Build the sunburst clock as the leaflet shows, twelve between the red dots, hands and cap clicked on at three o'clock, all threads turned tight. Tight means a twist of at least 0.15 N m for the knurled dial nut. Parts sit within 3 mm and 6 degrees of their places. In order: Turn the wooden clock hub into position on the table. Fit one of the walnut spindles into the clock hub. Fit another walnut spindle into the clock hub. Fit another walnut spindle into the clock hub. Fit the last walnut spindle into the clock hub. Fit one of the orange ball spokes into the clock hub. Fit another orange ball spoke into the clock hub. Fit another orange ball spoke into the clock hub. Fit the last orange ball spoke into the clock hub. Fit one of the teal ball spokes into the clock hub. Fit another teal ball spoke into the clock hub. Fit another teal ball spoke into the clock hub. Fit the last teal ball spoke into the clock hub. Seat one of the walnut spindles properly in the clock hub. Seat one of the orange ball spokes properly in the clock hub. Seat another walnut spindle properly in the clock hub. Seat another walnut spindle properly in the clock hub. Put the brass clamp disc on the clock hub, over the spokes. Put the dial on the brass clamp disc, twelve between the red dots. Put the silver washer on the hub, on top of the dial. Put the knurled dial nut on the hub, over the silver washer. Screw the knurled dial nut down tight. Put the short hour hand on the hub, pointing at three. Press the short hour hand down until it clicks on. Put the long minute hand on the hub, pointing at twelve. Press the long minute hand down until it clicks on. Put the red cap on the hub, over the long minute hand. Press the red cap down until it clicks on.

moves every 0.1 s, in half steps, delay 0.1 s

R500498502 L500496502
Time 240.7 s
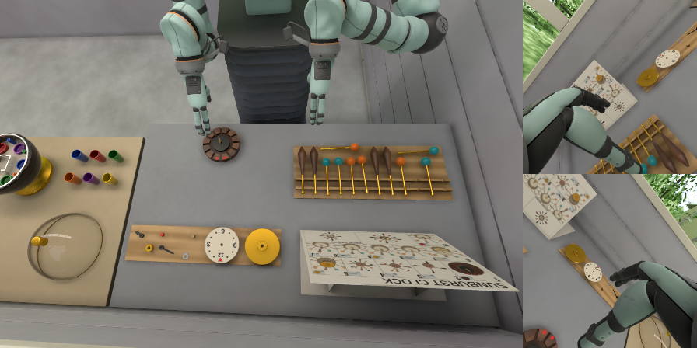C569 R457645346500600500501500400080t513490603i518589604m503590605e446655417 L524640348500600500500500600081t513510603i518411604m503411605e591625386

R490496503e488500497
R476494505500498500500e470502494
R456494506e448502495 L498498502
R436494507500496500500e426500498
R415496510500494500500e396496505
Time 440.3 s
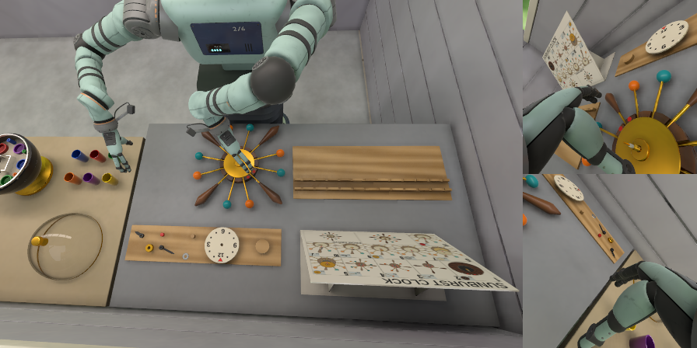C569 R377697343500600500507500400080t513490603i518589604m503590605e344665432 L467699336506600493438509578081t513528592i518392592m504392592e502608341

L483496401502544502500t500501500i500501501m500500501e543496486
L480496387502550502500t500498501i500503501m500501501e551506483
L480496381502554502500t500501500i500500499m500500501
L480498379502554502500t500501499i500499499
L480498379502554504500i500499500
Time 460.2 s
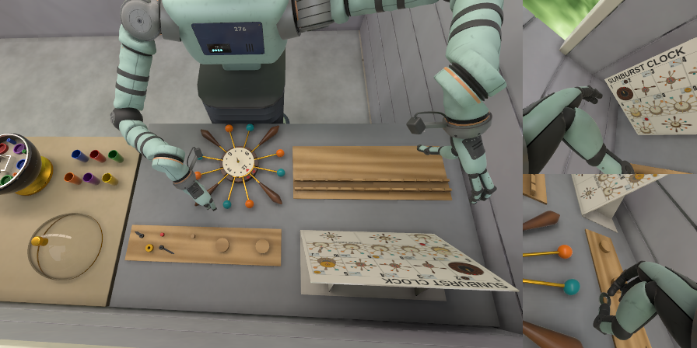C569 R450702309500600499566499425007t514524591i515552592m505537554e379680371 L585632297500600500443500582081t513528592i518393592m504392593e594593388

R558498611502468500500
R555498603502470498500
R549498593502472498500
R540500578502478500500
R531502562502482500500
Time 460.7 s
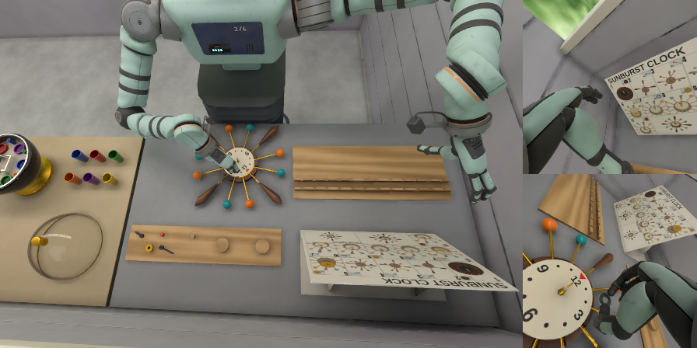C569 R464702335500600499583499444007t514524591i515552592m505537554e381684375 L585632297500600500443500582081t513528592i518393592m504392593e594593388

R522500543502486498500e514512507
R513500529502492498500
R505500514
hold
hold
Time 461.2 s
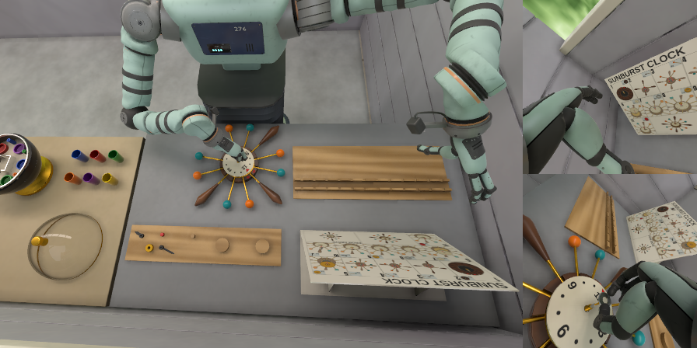C569 R467703342501600500587499450007t514524591i515552592m505537554e382686376 L585632297500600500443500582081t513528592i518393592m504392593e594593388

hold
R498506502498500496500
R498516502496500494500
R498520500496500496500
R498524502
R498524502
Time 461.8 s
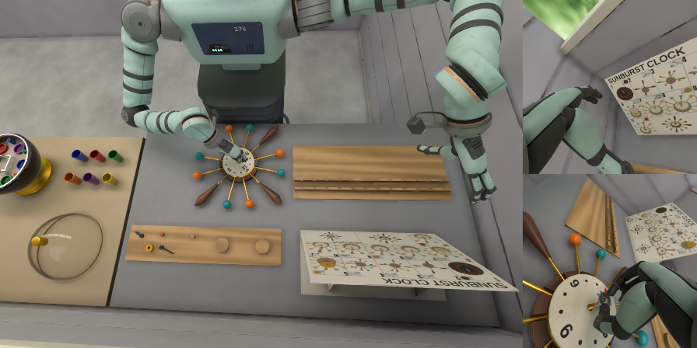C569 R467707342504600498587496450007t514524591i515552592m505537554e382689381 L585632297500600500443500582081t513528592i518393592m504392593e594593388

R500520502
R500514502
R498510502
hold
hold
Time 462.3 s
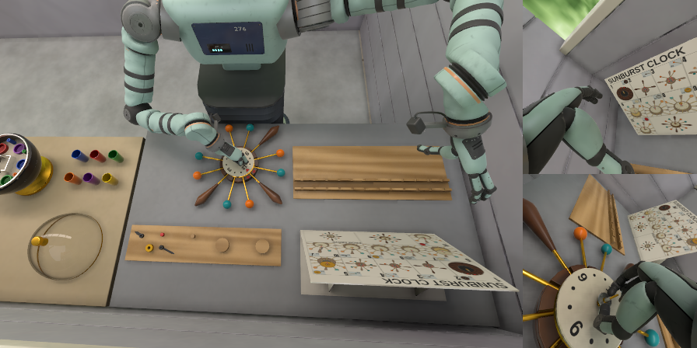C569 R467712342504600498587496450007t514524590i515552592m505537554e382690383 L585632297500600500443500582081t513528592i518393592m504392593e594593388

hold
R498504502
R498512502t500502499i500497498m500501500
Rt500501500i500499500m500501500
R500500502t500499500i500501500m500499500
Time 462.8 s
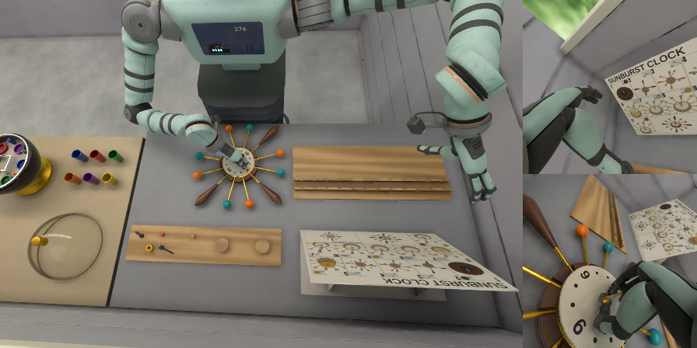C569 R467714342504600498586496450007t514524590i515552591m505537554e381691384 L585632297500600500443500582081t513528592i518393592m504392593e594593388

Rt500498500m500499500
Rt500497500i500502500
Rt500497500i500503500
Rt499493501i499507500m500500501
Rt499491501i499508500m500500504
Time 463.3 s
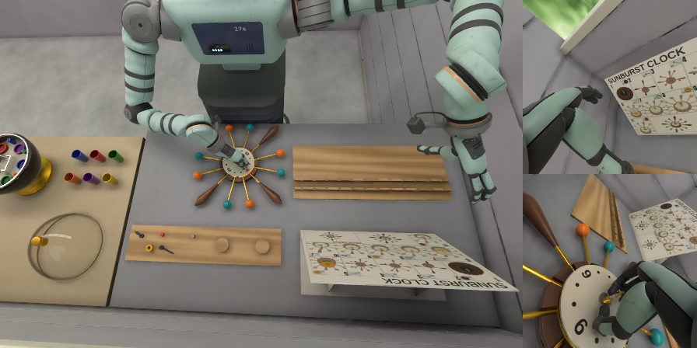C569 R468714342504600498587496450011t514522590i515554592m505536554e382691384 L585632297500600500443500582081t513528592i518393592m504392593e594593388

Rt499491501m500500505
Rt499493500m500500505
R498496502i499501500m500500504
R498484502t500499500m500500503
R498470502t500501500i500499499
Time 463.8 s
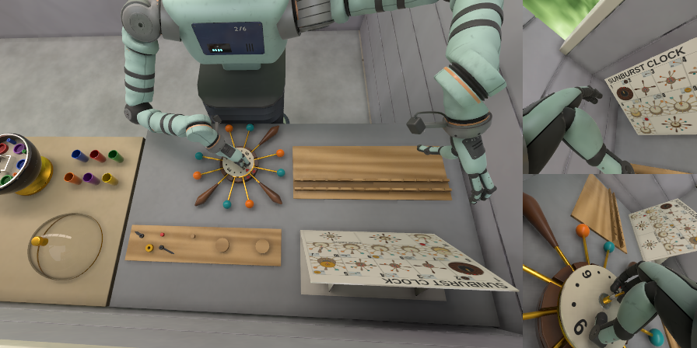C569 R467714342504600498587496450024t513512590i514561592m505536561e382690383 L585632297500600500443500582081t513528592i518393592m504392593e594593388

R498452502t500504500i500496499m500501499
R498442502t500501500i500501500m500501501
R498446502i500501500
R498458502t501502500
R500476500i500501500e504494490
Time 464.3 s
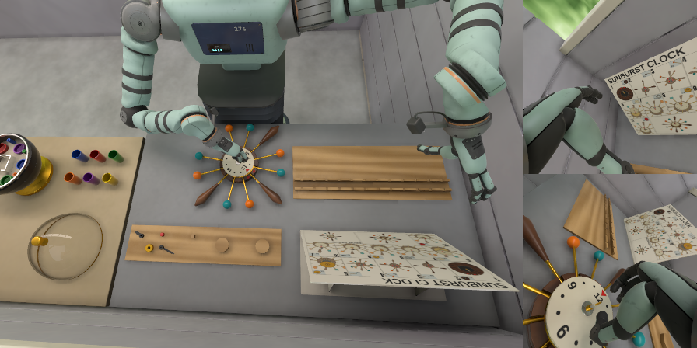C569 R467701342504600498586496450022t513514590i514561591m505537562e381686376 L585632297500600500443500582081t513528592i518393592m504392593e594593388

R500490502e506502498
hold
hold
R487496489500504500500t500498500i500503500
R471494475500508500500
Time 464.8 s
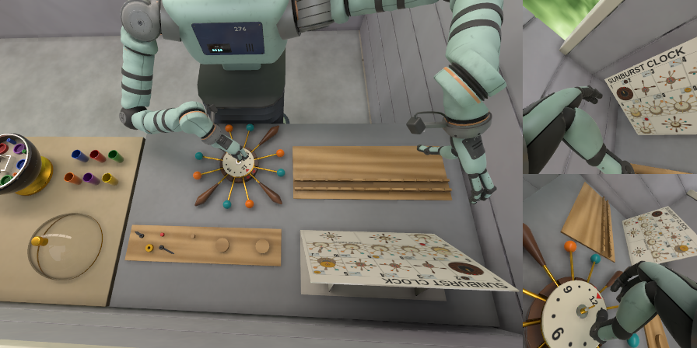C569 R467699341504600498586496450020t514516590i514562591m505537563e381685376 L585632297500600500443500582081t513528592i518393592m504392593e594593388

R452494456500514500500
R435496441500520500500
R422496428500524500500
R412496417500526502500e468480504
R410496413500528502500e476482501
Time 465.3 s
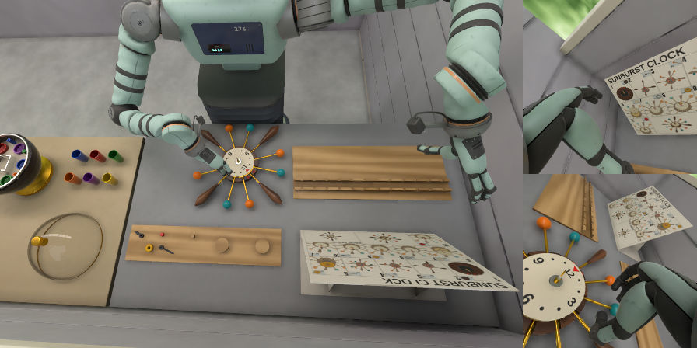C569 R451699325503600499576497436023t514515590i514564591m505537563e372680377 L585632297500600500443500582081t513528592i518393592m504392593e594593388

R410498411500528502500
R408498411500528502500
R408496413500530502500
R408498413498530502500
R408502413498528502500
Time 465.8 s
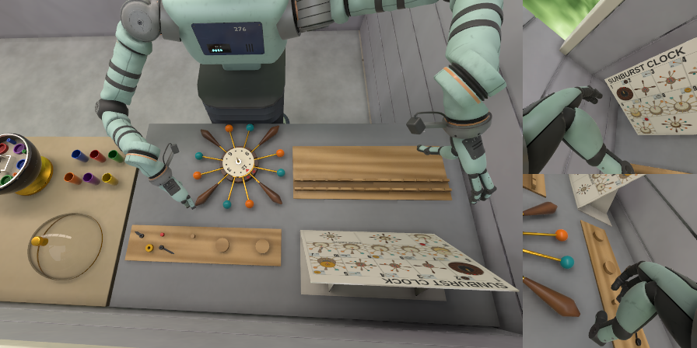C569 R426699301502600499557498418023t514515590i514564591m505537563e367674374 L585632297500600500443500582081t513528592i518393592m504392593e594593388

R410506413500528502500
R412512413500528502500
R418524420500526502500
R427532430500524502500
R447540447498518502500
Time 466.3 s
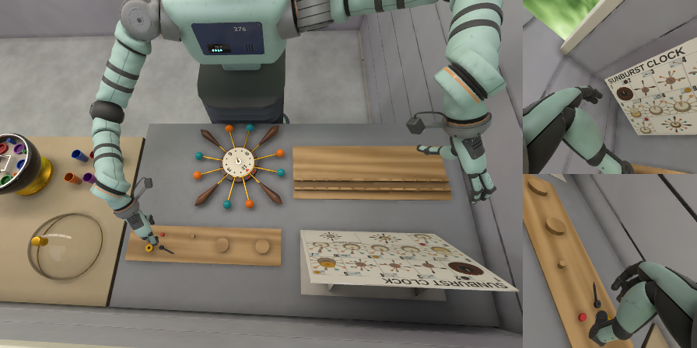C569 R403703277501600500534500406023t514515590i514565591m505537563e371669366 L585632297500600500443500582081t513528592i518393592m504392593e594593388

R464544466498512502500
R481538483
R494528496498502502500
R500514502
hold
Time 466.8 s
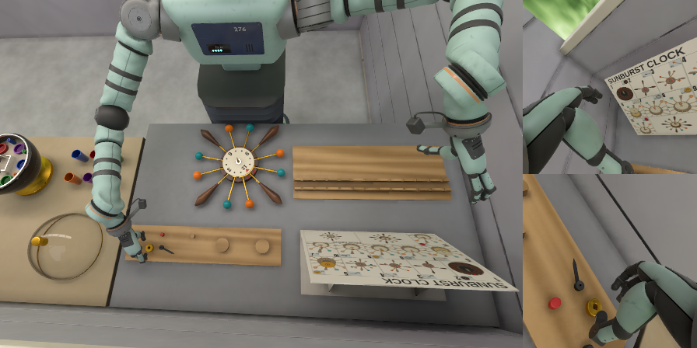C569 R396714270501600500527500404023t514515590i514565591m505537563e375670364 L585632297500600500443500582081t513528592i518393592m504392593e594593389

hold
hold
hold
R498514500500502500500
R498530500502502502500
R498532502
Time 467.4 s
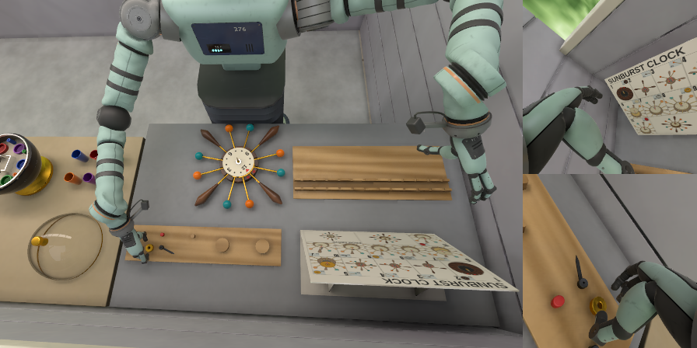C569 R396717270500600500526500403023t514515590i514565591m505537563e376671364 L585632297500600500443500582081t513528592i518393592m504392593e594593388

R498524502
R500512504
R500502504
hold
Rt500502500i500498500
Rt500508500i500492500
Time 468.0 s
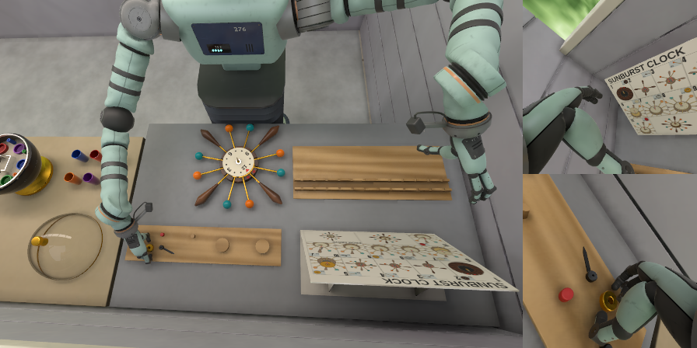C569 R396721270499600500526501403023t514515590i514565591m505537563e377672364 L585632297500600500443500582081t513528592i518393592m504392593e594593389

Rt501510500i501491500
Rt500501500i500499500m500500499
Rt500503499i500498499m500500497
Rt500503498i500497498
Rm500500497
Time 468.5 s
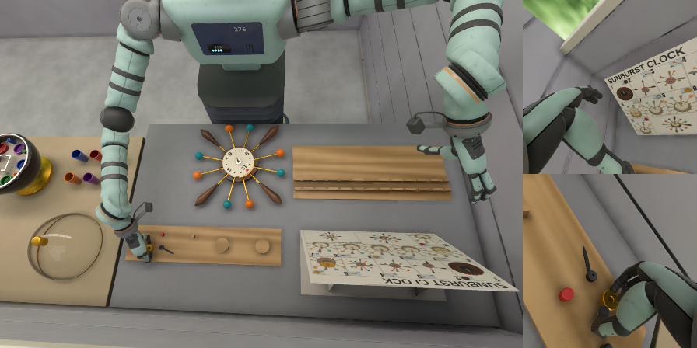C569 R396721270499600500526501403013t514521590i514558591m505537561e377672364 L585632297500600500443500582081t513528592i518393592m504392593e594593388

Rt501504499i501495499m500500497
Rt501504499
Rt501505499m500500497
Ri500495499
R500496502t500505498m500500498
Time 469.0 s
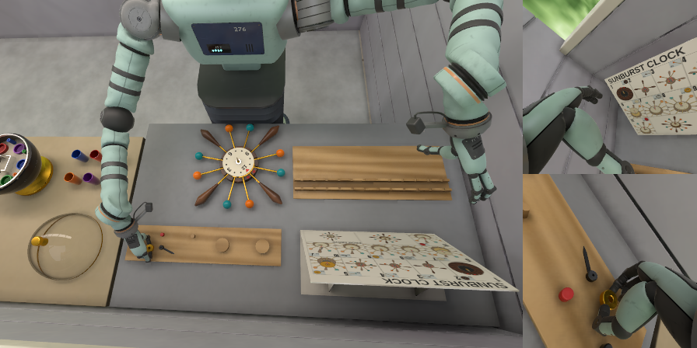C569 R396721270499600500526501403011t515523590i515556590m505537557e377672364 L585632297500600500443500582081t513528592i518393592m504392593e594593389

R500488502m500500498
R500480502t500506498m500500498
R498472502
R500466504500496500500i501494498m500501498
R509454512500482498500
